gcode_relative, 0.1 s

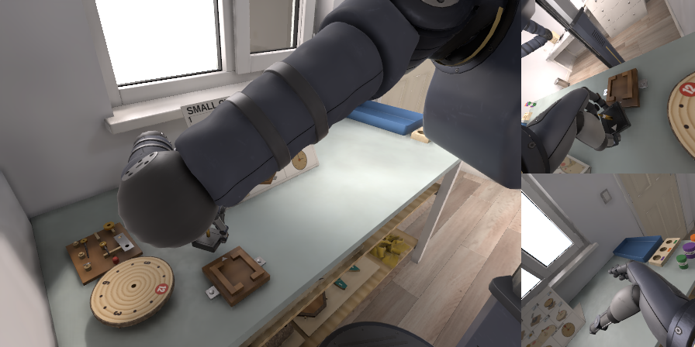R 435 -222 261, 36 88 -30, 92 -39 -3, 96, tips 15 -12 123, 21 106 124, 4 106 125, -13 107 122, -28 104 102. L 202 487 54, 8 -4 -100, 48 88 0, 33, tips 15 -14 124, 15 -80 125, 6 -45 63, -10 -42 56, -22 -41 51. Base. Camera -274 444 497, 84 -13 -52, -15 -99 0

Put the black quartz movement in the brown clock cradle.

T2 G91 G1 X-14.8 Y-10.4 Z-1.7 A0.2 B0.4 C-5.8 S17.6
